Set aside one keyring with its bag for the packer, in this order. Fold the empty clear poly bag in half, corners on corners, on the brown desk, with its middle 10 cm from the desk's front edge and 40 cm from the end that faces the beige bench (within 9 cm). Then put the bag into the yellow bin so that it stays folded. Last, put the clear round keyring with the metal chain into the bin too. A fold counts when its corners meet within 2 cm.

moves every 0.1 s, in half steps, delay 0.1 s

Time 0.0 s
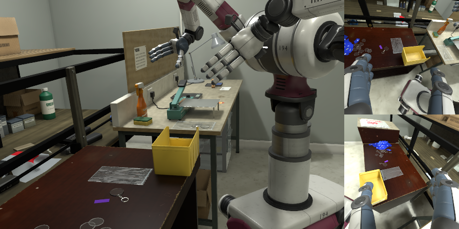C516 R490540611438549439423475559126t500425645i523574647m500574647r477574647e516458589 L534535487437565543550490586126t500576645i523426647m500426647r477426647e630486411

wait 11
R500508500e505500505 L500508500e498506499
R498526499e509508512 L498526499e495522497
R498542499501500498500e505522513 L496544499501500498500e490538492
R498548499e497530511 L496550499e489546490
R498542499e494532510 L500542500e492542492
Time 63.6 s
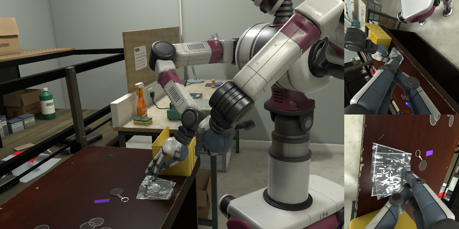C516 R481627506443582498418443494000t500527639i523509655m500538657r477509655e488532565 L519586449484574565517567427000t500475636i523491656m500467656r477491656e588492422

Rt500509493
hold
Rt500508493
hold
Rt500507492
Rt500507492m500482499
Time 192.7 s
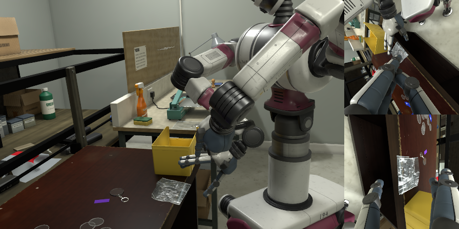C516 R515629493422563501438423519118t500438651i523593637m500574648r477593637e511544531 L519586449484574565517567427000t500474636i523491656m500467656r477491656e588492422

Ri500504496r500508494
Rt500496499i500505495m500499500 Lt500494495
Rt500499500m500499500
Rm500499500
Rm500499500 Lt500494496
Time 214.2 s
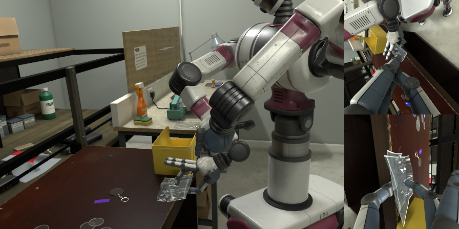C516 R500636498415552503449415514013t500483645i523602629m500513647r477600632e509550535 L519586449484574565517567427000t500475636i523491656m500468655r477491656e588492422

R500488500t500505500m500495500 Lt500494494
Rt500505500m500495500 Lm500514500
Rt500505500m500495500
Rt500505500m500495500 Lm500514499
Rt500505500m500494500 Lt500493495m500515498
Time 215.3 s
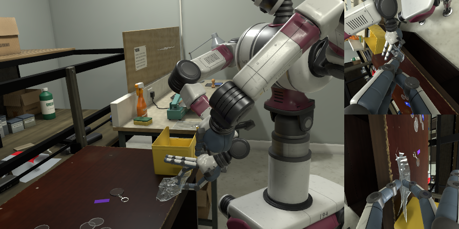C516 R500634498415552503449415514000t500490646i523600631m500507649r477599633e508548535 L519586449484574565517567427000t500474636i523491656m500467656r477491656e588492422

Ri500494504r500498501
Ri500494504 Lm500514499
Ri500495504r500499501
Ri500497502r500496503
Rr500496503
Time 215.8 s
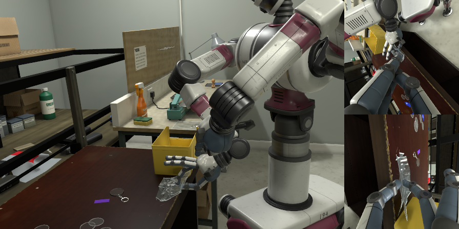C516 R501634498415552503449415514000t500490646i523592637m500508649r477596635e508548535 L519586449484574565517567427000t500475636i523491656m500467656r477491656e588492422

Rr500499501 Lt500494496m500514498
Rr500499500
Rr500500499
Lt500494495
Rr500499501 Lt500495495m500514499
hold
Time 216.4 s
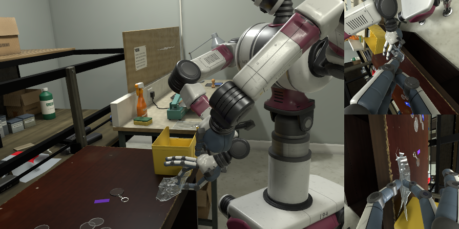C516 R501634498415552503449415514000t500490646i523591638m500508649r477592637e508548535 L519586449484574565517567427000t500474636i523491656m500467656r477491656e588492422

Lm500514500
Lt500495495
hold
Lm500515499
Lt500494495m500517497
Lm500514498
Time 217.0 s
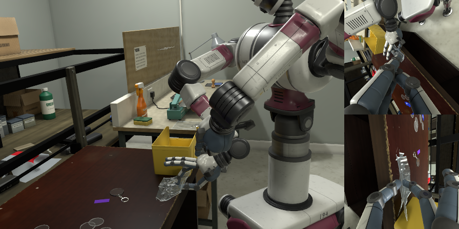C516 R501634498415552503449415514000t500490646i523591638m500508649r477591638e508548535 L519586449484574565517567427000t500476636i523491656m500468656r477491656e588492422

Lm500514498
Lm500513499
Lt500493494
hold
R500496500 L500498500
R500484498e503486503 L500484500e515498492
R498466499499500502500e510468508 L500466500e526492487
R500452500e517450510 L502450500499500502500e529482491
R500446502e517442510 L502446501e525476494
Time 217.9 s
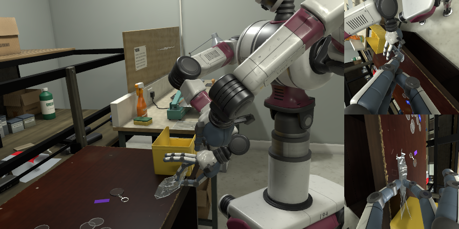C516 R500629498414551502450415515000t500490646i523591638m500508649r477591638e509545536 L519581449484575565517567427000t500475636i523491656m500467656r477491656e591491421

R500448500e515442509 L500448502t500493495e520474497
R500458500e514452507 L500458498e512478499
R502464500e512458507 L500464498501500498500m500514498e508478498
R502466501e512460505 L500466500e504480499
R500474502501500498500e512466505 L500474500e503484497
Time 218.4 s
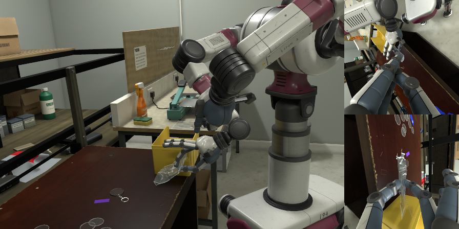C516 R500616498414551502450415515000t500490646i523591638m500508649r477591638e513531538 L519568449484575565517567427000t500474636i523491656m500467656r477491656e596484420

Re509480504 L500490500m500514499e503494495
R500498500 Lt500494494e500504494
Lm500514500
hold
Lm500515499
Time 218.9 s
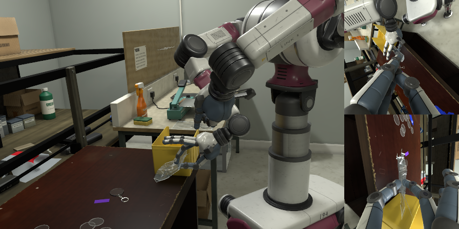C516 R501614498415552503449415514000t500490646i523591638m500508649r477591638e515526538 L519566449485574565517567428000t500474636i523491656m500466656r477491656e596483419

L500498500
Lt500494495m500518497
Lm500515498
Lm500514498
Lt500493494
Lt500495495m500514499
hold
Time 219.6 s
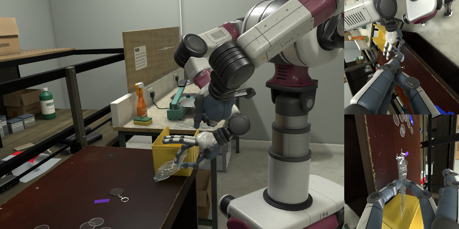C516 R501614498415552503449415514000t500490646i523591638m500508649r477591638e515526538 L519566449484574565517567427000t500475636i523491656m500467656r477491656e596483419

Lm500514500
hold
Lm500514499
hold
Lt500493494
hold
Lt500493495m500517497
hold
Lt500494496m500513498
Lt500494495m500513499
hold
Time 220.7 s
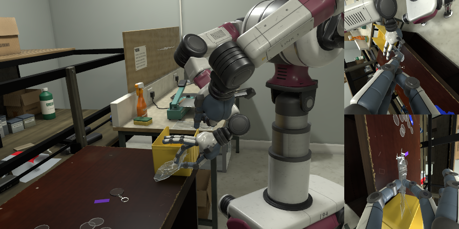C516 R501614498415552503449415514000t500490646i523591638m500508649r477591638e515526538 L519566449484574565517567427000t500475636i523491656m500468656r477491656e596483419

Lt500495495
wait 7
Lt500494496
hold
Lm500514498
Lt500494495m500514499
Lt500495495
hold
hold
hold
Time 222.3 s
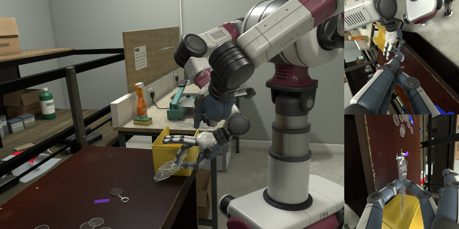C516 R501614498415552503449415514000t500490646i523591638m500508649r477591638e515526538 L519566449484574565517567427000t500475636i523491656m500467656r477491656e596483419

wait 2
Lt500494496
Lm500514498
hold
Lt500493494
Lt500495495m500514499
hold
Lt500495495
Lm500514500
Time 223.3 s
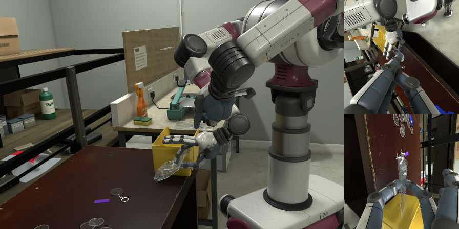C516 R501614498415552503449415514000t500490646i523591638m500508649r477591638e515526538 L519566449484574565517567427000t500475636i523491656m500467656r477491656e596483419

hold
hold
Lm500517498
hold
Lm500514498
Lt500494495
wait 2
Lt500494495m500513499
hold
Lt500494494m500513500
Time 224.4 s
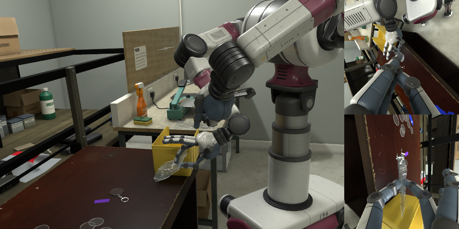C516 R501614498415552503449415514000t500490646i523591638m500508649r477591638e515526538 L519566449484574565517567427000t500476636i523491656m500467657r477491656e596483419

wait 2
Lm500514499
Lt500492493m500516498
Lt500490491m500514498
Lt500492494m500516497
Lt500492494m500513498
Lt500492494
Lt500494495
Lt500493494
Lt500491493
Lt500494495
Lt500493495
Lt500495496m500515498
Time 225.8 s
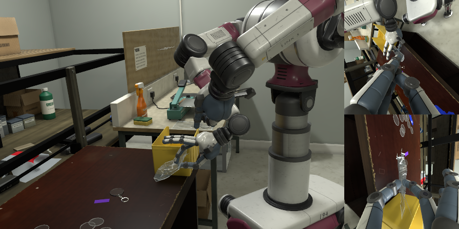C516 R501614498415552503449415514000t500490646i523591638m500508649r477591638e515526538 L519566449484574565517567427000t500474636i523491656m500467656r477491656e596483419

Lt500493495
Lt500495496
Lm500514499
hold
Lt500496495
Lm500515500
R498488500500496498500
R495468503499490494500
R489444507498484490500 Lm500515499
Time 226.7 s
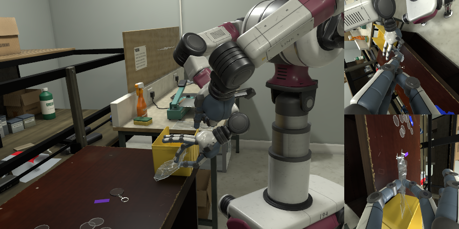C516 R500612498415553501448416513000t500490646i523591638m500508649r477591638e514525539 L519566449484574565517567427000t500476636i523491656m500467656r477491656e596483419

R486422510499478488500 Lm500517497
R485416514498472486500 Lt500492493m500514498
R483424523500470485500 Lt500490492
R486440533500468485500 Lt500493494
R488456540501468487500e465434589 Lt500494495
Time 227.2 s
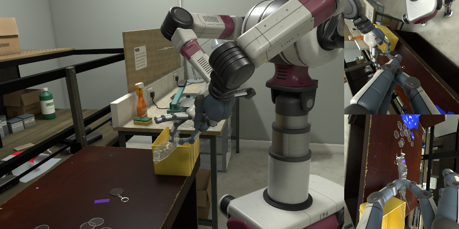C516 R497593502424562481436423500000t500490646i523591638m500508649r477591638e504502551 L519566449484574565517567427000t500475636i523491656m500467656r477491656e596483419

R489470546502468491500
R490482550502466491500 Lt500493495
R493488553502466491500
R493488553502466491500 L500500500t500494496
R491490554502466491500 Lt500495495
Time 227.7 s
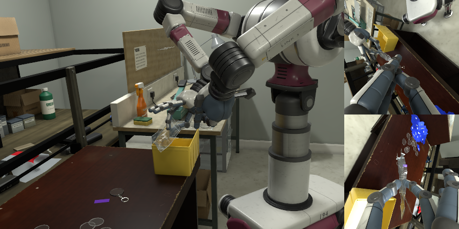C516 R495587514439569460433429479000t500490646i523591638m500508649r477591638e497488575 L519566449484574565517567427000t500475636i523491656m500467656r477491656e596482419

R491490554502466493500 Lt500493494
R493490555504468493500e505474608 Lt500495495m500514499
R497492554504468493500e512476602
R499494554504466493500m500488495e518478596
R501496553505464495500
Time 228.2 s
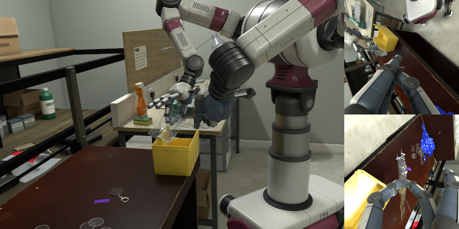C516 R494585528458573446439434457000t500490646i523591638m500508649r477591638e497480602 L519566449484574565517567427000t500475636i523491656m500467656r477491656e596483419

R504498555505466495500
R506500554505466495500
R506502554505466495500
R507502554505466497500
R507500554505466497500
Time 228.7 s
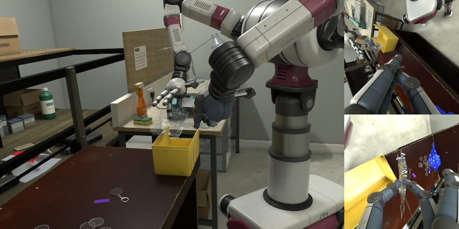C516 R496584543480577439454438436000t500490646i523591638m500508649r477591638e504476624 L519566449484574565517567427000t500475636i523491656m500467656r477491656e596483419

R507500554505466497500 Lt500494496m500514498
R506502554507466496500
R507502552507466496500
R505502544505470497500 Lt500493493m500514499
R504502534503478497500 Lt500495495
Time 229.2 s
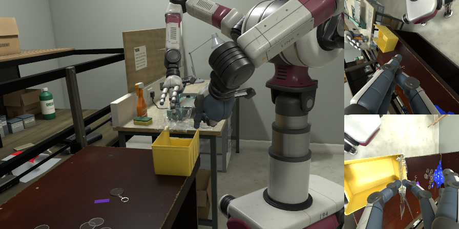C516 R498585557501580440475442422000t500490646i523591638m500508649r477591638e511475637 L519566449484574565517567427000t500474636i523491656m500467656r477491656e596483419

R503500522503486497500 Lm500514500
hold
Lm500514499
Lm500515498
Lm500518497
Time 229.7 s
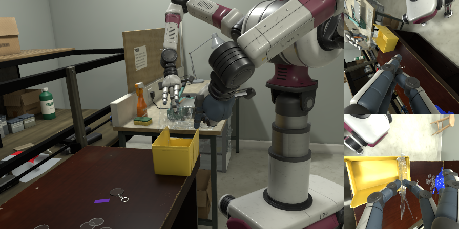C516 R499585561508581442481444419000t500490646i523591638m500508649r477591638e513475641 L519566449484574565517567427000t500475636i523491656m500468656r477491656e596483419

Lm500514498
R500500500 Lm500513499
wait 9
Lt500494496m500514498
hold
hold
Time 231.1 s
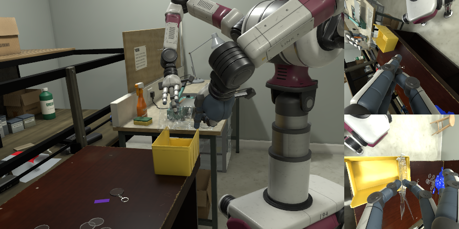C516 R499585561508581442481444419000t500490646i523591638m500508649r477591638e513475640 L519566449484574565517567427000t500475636i523491656m500468656r477491656e596483419

Lt500495495m500514499
hold
Lm500514500
Lt500495495
hold
Lm500515499
Lm500517497
Lt500494495m500514498
hold
Lm500513499
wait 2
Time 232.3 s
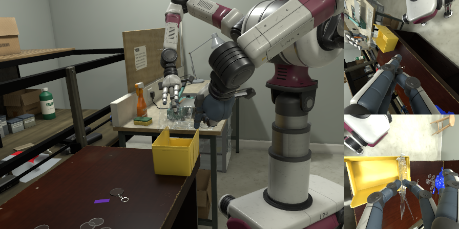C516 R499585561508581442481444419000t500490646i523591638m500508649r477591638e513475640 L519566449484574565517567427000t500476636i523491656m500468656r477491656e596483419

Lt500494494m500513500
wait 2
Lm500514499
Lt500492493m500516498
Lm500514498
R500506500 Lt500493495m500516497
R500524498498500500500 Lm500513498
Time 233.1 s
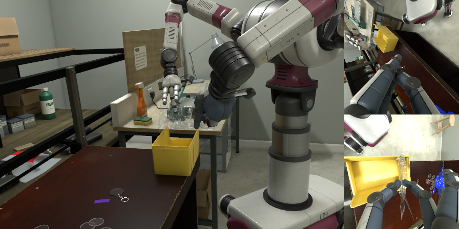C516 R499585561508581442481444419000t500490646i523591638m500508649r477591638e513475640 L519566449484574565517567427000t500476636i523491656m500468656r477491656e596483419

R501544496494500501500 Lt500492494
R500558494494500501500 Lt500492493m500513499
R499564496494500501500
R499566496492500502500 Lt500495495
R499566496492502502500
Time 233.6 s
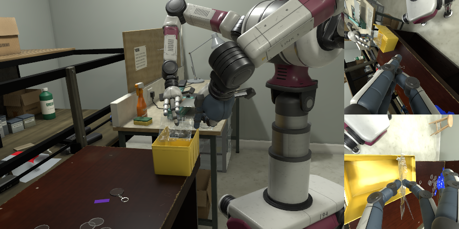C516 R499596560507579439481441421000t500490646i523591638m500508649r477591638e508487642 L519566449484575565517567427000t500475636i523491656m500467656r477491656e596483419

R499568496494502501500 Lt500495496
R499566496494500501500 Lt500493494
R500558498494500501500
R500548500 Lt500494496
R500540500 Lm500514498
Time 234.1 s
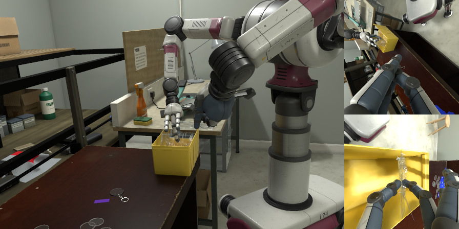C516 R499615558506575434482436425000t500490646i523591638m500508649r477591638e506508645 L519566449484574565517567427000t500475636i523491656m500467656r477491656e596483419

R500534498 Lt500493495
R500532498 Lt500493494
R500530498 Lm500514499
R500530500
R500526498 Lt500494494m500514500
